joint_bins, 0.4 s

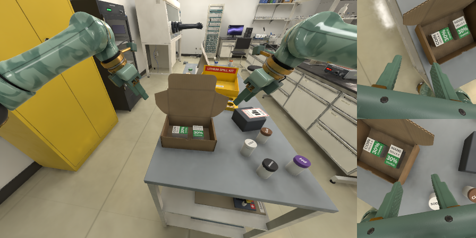R joints 123 43 -96 91 131 -89 37, 587 -182 1088, 28 29 -92, 62 -78 -5, 50. L joints 106 44 -71 92 127 -107 46, 585 199 1091, 29 -29 -91, -60 -80 6, 50. Torso joints 260. Base. Head 6 39. Camera 184 9 1306, 77 8 -63, 11 -99 0

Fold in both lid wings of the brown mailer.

108 125 153 93 143 125 48 115 114 118 152 92 135 131 48 115 128 128 128 128 128 128
